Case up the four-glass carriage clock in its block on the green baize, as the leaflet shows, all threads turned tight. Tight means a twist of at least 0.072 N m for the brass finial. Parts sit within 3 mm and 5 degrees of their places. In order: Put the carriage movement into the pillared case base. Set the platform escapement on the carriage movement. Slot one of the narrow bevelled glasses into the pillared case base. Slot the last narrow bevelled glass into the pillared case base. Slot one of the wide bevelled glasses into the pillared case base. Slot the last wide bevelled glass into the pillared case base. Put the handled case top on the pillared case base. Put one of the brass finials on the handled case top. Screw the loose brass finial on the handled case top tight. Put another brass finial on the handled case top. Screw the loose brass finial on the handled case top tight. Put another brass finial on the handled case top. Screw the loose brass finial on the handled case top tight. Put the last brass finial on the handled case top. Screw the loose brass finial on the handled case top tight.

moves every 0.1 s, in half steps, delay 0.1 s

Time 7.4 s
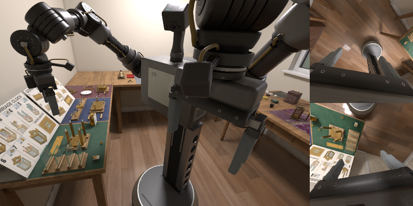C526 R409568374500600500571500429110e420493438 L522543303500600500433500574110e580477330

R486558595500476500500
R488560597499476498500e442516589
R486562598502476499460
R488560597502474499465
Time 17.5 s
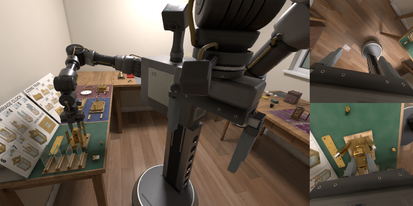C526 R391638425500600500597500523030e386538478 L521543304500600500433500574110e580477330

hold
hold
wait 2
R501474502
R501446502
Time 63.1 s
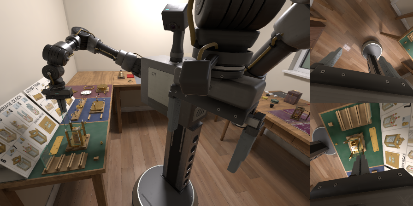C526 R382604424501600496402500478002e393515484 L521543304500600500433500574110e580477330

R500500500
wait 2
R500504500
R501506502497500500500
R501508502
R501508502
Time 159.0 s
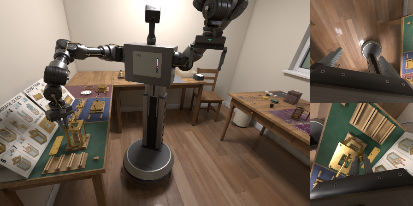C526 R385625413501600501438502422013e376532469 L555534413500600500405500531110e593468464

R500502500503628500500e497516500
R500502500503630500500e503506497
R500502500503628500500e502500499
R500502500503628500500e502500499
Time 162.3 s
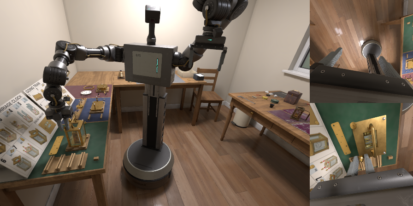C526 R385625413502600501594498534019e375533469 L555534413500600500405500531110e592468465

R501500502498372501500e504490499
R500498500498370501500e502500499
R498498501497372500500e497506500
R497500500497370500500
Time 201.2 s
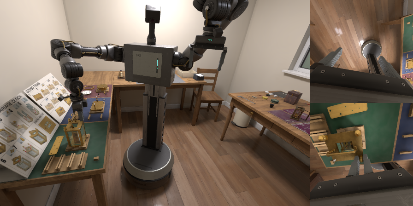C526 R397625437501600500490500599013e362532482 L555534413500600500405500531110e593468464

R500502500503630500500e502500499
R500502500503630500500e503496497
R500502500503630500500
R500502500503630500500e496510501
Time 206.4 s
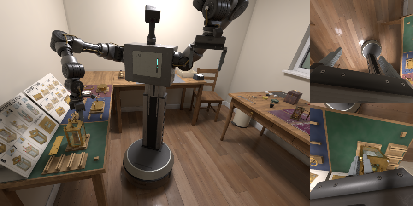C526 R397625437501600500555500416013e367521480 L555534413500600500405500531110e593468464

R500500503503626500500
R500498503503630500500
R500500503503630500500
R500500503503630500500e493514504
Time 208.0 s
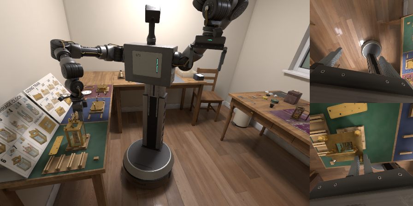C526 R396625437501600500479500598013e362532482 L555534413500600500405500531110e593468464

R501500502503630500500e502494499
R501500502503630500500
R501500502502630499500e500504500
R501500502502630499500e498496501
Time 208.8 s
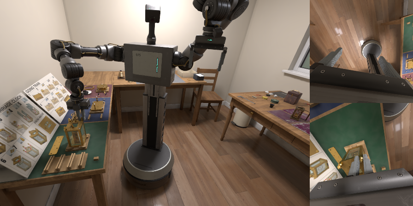C526 R396625437501600500600499490013e362533482 L555534413500600500405500531110e593468464

R501498502502582499506
hold
R501498502500506500500
R500500500
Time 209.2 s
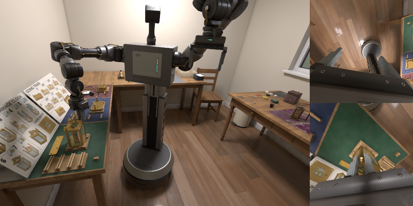C526 R397625437501600500590499455019e361535482 L555534413500600500405500531110e593468464

hold
hold
hold
hold
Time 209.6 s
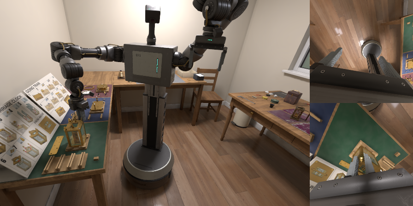C526 R396625437501600500589499455019e361535482 L555534413500600500405500531110e593468464

R500498500500452500500
R500500500499402498500e506480498
R500500500499374498500
R501500502497370500500
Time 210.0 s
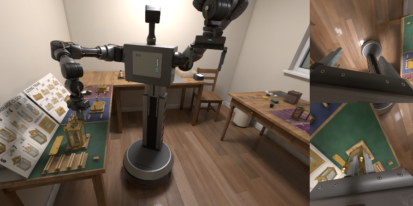C526 R396625437502600501600498506019e362533482 L555534413500600500405500531110e593468464

R500498500497368500500
R500500500498370501500e507480496
R500500500498372501500
R500500500497370500500
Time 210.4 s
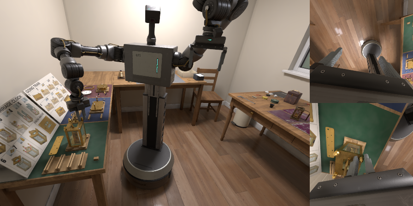C526 R397625437501600500558499582019e363529481 L555534413500600500405500531110e592468464

R500498500499370498500e506480498
R500498500498370501500
R500498500497372500500
R501502502497372500500e510480497
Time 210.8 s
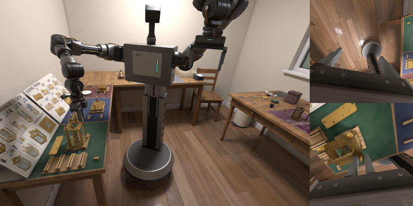C526 R397625437501600500484500599019e364526481 L555534413500600500405500531110e593468464

R500500500499370498500e506486498
R500498500498370501500
R500498500497370500500
R500500500497370500500e497504503
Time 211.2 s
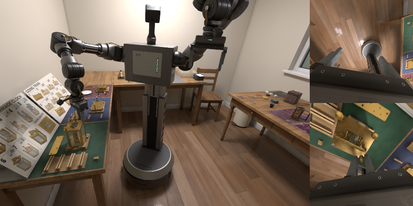C526 R397625437501600500413501550019e366523480 L555534413500600500405500531110e593468464

R500500500499370498500
R498500501498370501500e498502501
R500498500497370500500e500500500
R500500500497370500500
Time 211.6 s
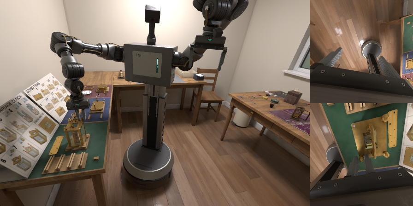C526 R397625437501600500411501454019e365523480 L555534413500600500405500531110e593468464

R500500500499372498500e500500500
R500500500498370501500e499506498
R500500500498370501500
R500500500497370500500e498502501
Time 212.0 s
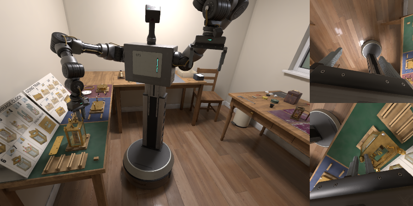C526 R397625437501600500469501405019e365524480 L555534413500600500405500531110e593468464

R501500502499368498500
R500500503500378500481
R500498500500420500500
hold
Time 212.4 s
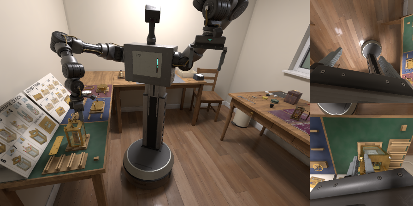C526 R397625437501600500551500414013e366523480 L555534413500600500405500531110e593468464

R500500500500494500500
hold
hold
hold
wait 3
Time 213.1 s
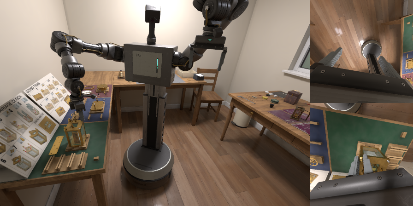C526 R397625437501600501557500418013e366522480 L555534413500600500405500531110e593468464

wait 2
R499500498500550500500
R499500498500600500500
R500500500502626499500
R500500500503628500500
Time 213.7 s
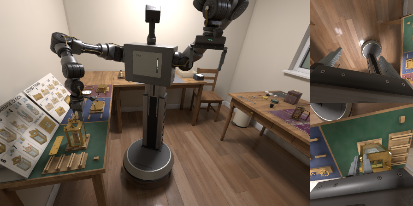C526 R397625437501600500507500400013e365525481 L555534413500600500405500531110e593468464

R500500500503630500500
R500500500503630500500
R500500500501630502500e493514504
R500500500501628502500
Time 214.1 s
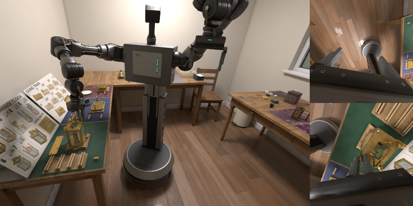C526 R397625437501600500426501432013e363529481 L555534413500600500405500531110e593468464

R500500500503628500500
R500500500502630499500
R501500502502630499500e493516504
R501500502502628499500e500498500
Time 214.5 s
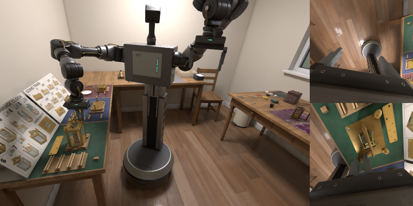C526 R396625437501600500400501503013e362532481 L555534413500600500405500531110e593468464

R501500502503630500500
R501500502503630500500e500502500
R501500502503630500500e500496500
R501500502502630499500e503494500
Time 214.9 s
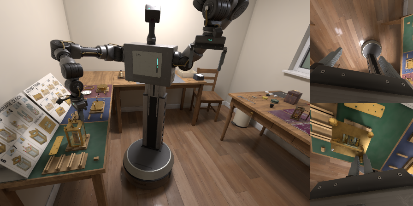C526 R396625437501600500439501579013e362533482 L555534413500600500405500531110e593468464

R501500502503628500500
R503500500503630500500e505496496
R503500500503630500500
R503500500502630499500e502498499
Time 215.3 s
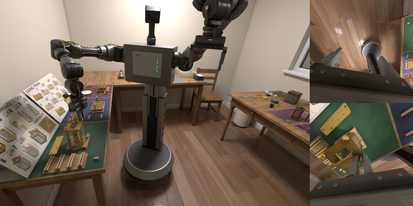C526 R396625437501600500523499597013e362532482 L555534413500600500405500531110e593468464

R502500499502630499500e498500501
R502500499502630499500e500500500
R502500499502630499500
R502500499502628499500e498500501
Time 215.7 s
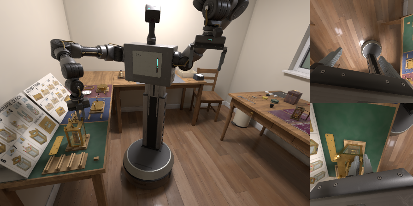C526 R396625437501600500590499543013e362532482 L555534413500600500405500531110e593468464

R502500499502630499500e502498499
R500500500502622499510
R499500498502580499506
hold
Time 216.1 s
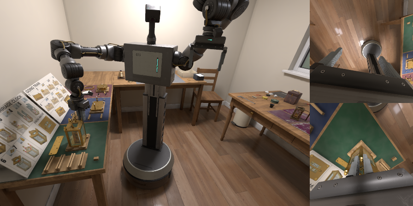C526 R397625437501600500591499458020e362534482 L555534413500600500405500531110e593468464

R500500500500506500500
hold
R501500502500500500500
hold
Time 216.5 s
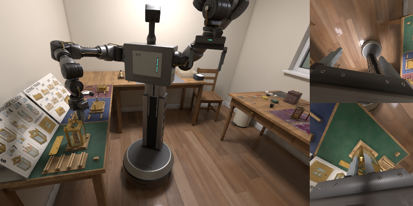C526 R397625437501600500589499455019e362534482 L555534413500600500405500531110e593468464

R500500500
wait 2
R500500500500450500500
R500500500498402501500e506482498
R500498500497374500500
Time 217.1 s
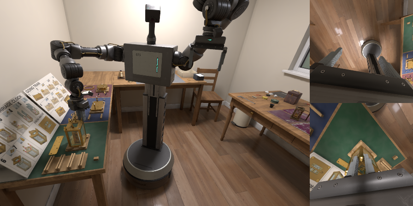C526 R397625437501600500599499484019e362533481 L555534413500600500405500531110e593468464

R500498500497370500500
R500498500500372500500e507478496
R498500501500372500500
R500500500498370501500e509478495
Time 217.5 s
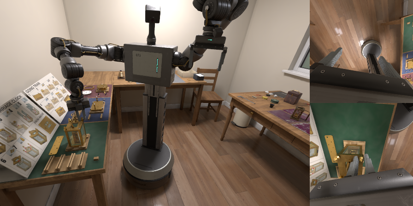C526 R396625437501600501581499558019e363530481 L555534413500600500405500531110e593468464

R501500502497370500500
R500498500497370500500e510476497
R498500501499372498500
R500500500497372500500
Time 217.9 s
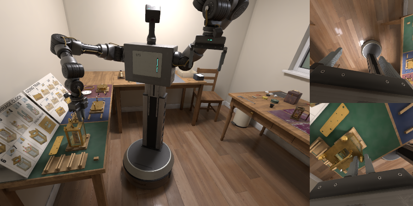C526 R396625437501600500505500600019e365526480 L555534413500600500405500531110e593468464

R500500500497372500500e502500499
R500500500498370501500
R500500500498370501500e500502500
R500498500497370500500
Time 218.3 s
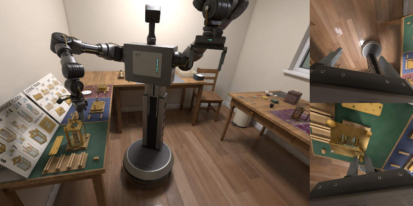C526 R397625437501600500419500559019e366524480 L555534413500600500405500531110e593468464

R500498500499372498500e498498501
R500498500499372498500e498500501
R500500500497370500500
R500502500497370500500e498502501
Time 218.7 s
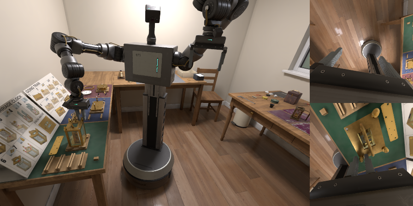C526 R397625437502600501401502485019e366524480 L555534413500600500405500531110e593468464

R500500500498372501500e499504498
R500500500498370501500
R500500500497370500500e498502501
R501500502499370498500
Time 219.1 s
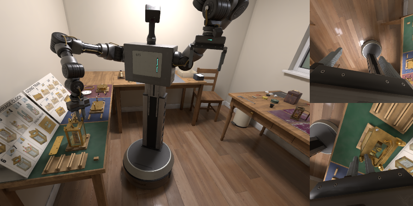C526 R397625437501600500459500409019e366524480 L555534413500600500405500531110e593468464

R500500503500372500500
R500498500498372501500
R500498500497378500481
R500500500499418498500
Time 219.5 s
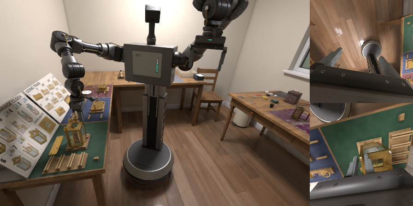C526 R397625437501600500534500406019e367522480 L555534413500600500405500531110e593468464

hold
R500500500500494500500
hold
hold
hold
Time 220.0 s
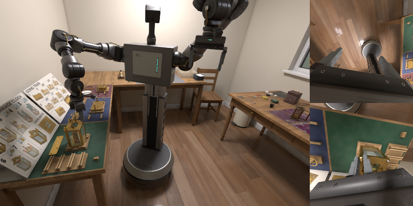C526 R397625437501600500557499418013e367521480 L555534413500600500405500531110e593468464

hold
R500500500500550500500
R500500500502598499500
R500500500503626500500
R500500500503630500500e491518502
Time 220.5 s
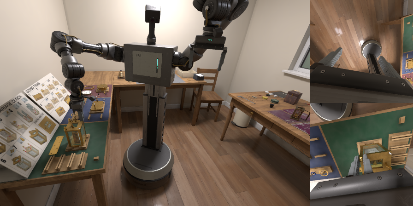C526 R397625437502600500518500402013e366522480 L555534413500600500405500531110e593468464

R500500500501630502500
R500500500501630502500
R500500500503630500500
R500500500502630499500e493516504
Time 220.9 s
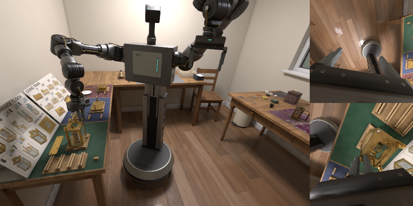C526 R397625437501600500435501424013e364526480 L555534413500600500405500531110e593468464

R500500500502632499500
R500500500500630500500
R500500500503630500500
R500500500503628500500
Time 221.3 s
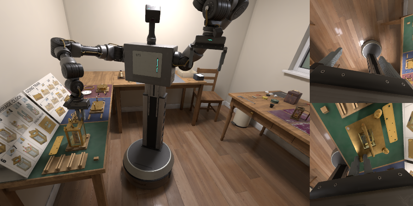C526 R397625437501600500401501513013e362531481 L555534413500600500405500531110e593468464

R500500500503630500500e494514502
R500500500500628500500e501492502
R500500500501630502500
R500500500503630500500e500500500
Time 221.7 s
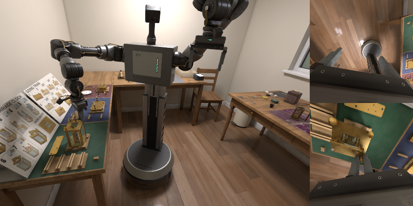C526 R397625437501600500448500586013e362532482 L555534413500600500405500531110e593468464

R500500500503630500500e503494497
R500500500502630499500
R500500500503630500500e500504500
R500500500503630500500e503496497
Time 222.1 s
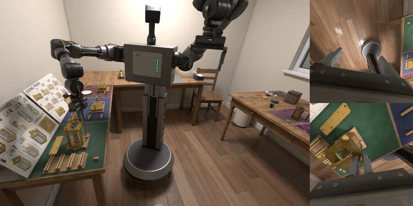C526 R397625437501600500523500597013e362532482 L555534413500600500405500531110e593468464

R500500500503630500500
R500500500503630500500e496510501
R500500500502630499500e498500501
R500500500502630499500
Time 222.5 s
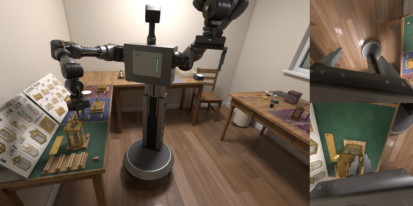C526 R397625437501600500594499533013e362533482 L555534413500600500405500531110e593468464

R500500500503628500500e502502499
R500500500503622500510
R500500500500582500506
R500500500500536500500
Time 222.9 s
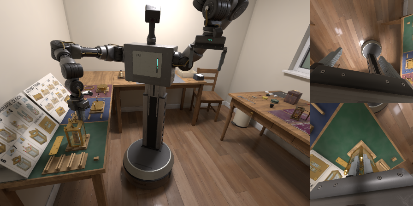C526 R397625437501600501592499462018e362533481 L555534413500600500405500531110e593468464

hold
hold
hold
R500500500500450500500
R500500500499400498500e504482499
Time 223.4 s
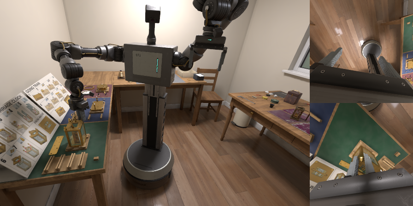C526 R397625437501600501589499455019e362534482 L555534413500600500405500531110e593468464

R500498500497372500500
R500498500497372500500
R500498500497370500500
R500500500498370501500e507478496
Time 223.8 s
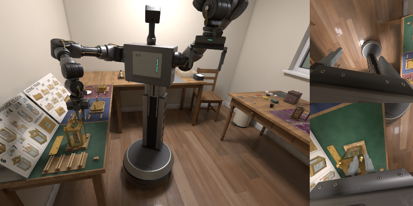C526 R397625437501600500596499529019e362531481 L555534413500600500405500531110e593468464

R500500500498370501500
R500500500500370500500
R500500500499370498500e507482496
R500498500497370500500
